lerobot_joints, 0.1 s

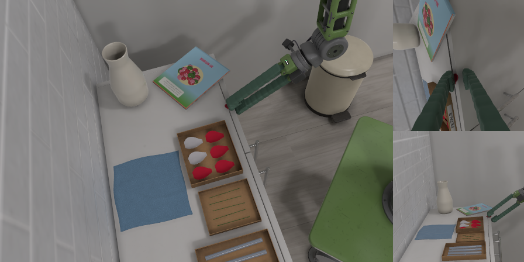R joints 22 84 101 -64 -58 84, 648 30 1, 58 59 -57, -40 -40 -82, 20. Torso joints 102. Camera 374 565 907, 32 -38 -87, -86 -50 -10
{"j1.pos": 21.7, "j2.pos": 84.2, "j3.pos": 101.0, "j4.pos": -63.9, "j5.pos": -57.5, "j6.pos": 84.2, "grip.pos": 15, "t1.pos": 101.6}

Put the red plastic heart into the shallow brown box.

{"j1.pos": 21.6, "j2.pos": 84.3, "j3.pos": 100.9, "j4.pos": -63.8, "j5.pos": -57.3, "j6.pos": 84.3, "grip.pos": 0, "t1.pos": 101.5}
